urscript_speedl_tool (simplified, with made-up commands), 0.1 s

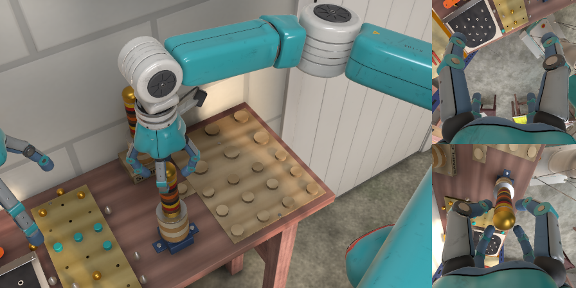R -95 615 494, 0 100 0, 3 0 -100, 50, tips 0 -32 123, 32 0 123, 0 32 123, -32 0 123. L -261 445 313, 0 100 0, 61 0 79, 126, tips 0 73 123, 73 0 123, 0 -73 123, -73 0 123. Camera 819, -1 74 67, 100 2 0

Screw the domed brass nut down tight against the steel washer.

right: speedl(in_tool([-0.003, 0.004, 0.000, 0.00, 0.01, -2.07]), a=5)
right: rq_move(156)
right: set_thumb([0.000, 0.011, -0.003])
right: set_index([-0.024, 0.000, 0.000])
right: set_middle([0.000, -0.010, 0.005])
right: set_ring([0.021, 0.000, 0.000])
left: speedl(in_tool([0.000, 0.000, 0.000, 0.00, 0.00, 0.00]), a=5)
left: rq_move(0)
left: set_thumb([0.000, 0.000, 0.000])
left: set_index([0.000, 0.000, 0.000])
left: set_middle([0.000, 0.000, 0.000])
left: set_ring([0.000, 0.000, 0.000])
